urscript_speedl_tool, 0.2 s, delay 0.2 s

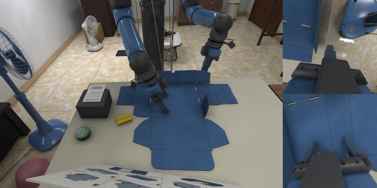R 62 504 520, 42 91 -3, -6 0 -100, 94. L 284 473 709, -17 99 0, 5 1 100, 0. Base. Camera 1323, -5 65 75, 100 8 0

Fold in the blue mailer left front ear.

speedl(in_tool([0.000, 0.000, 0.000, 0.00, 0.00, 0.00]), a=5) # right
rq_move(0) # right
speedl(in_tool([-0.025, -0.024, 0.103, -0.03, -0.02, 0.04]), a=5) # left
rq_move(255) # left
set_base([0.000, 0.000, 0.00])
